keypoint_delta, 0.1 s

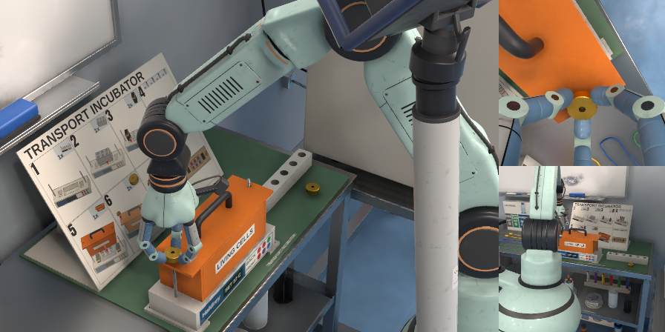R -128 941 1008, 0 100 0, -13 0 -99, 22, tips 0 -18 146, 17 8 146, -17 11 146. Base. Camera 1884, 0 60 80, 100 0 0

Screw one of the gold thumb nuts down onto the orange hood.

R499499500511500481489500520t500511495i484494492m515489492 B500500500
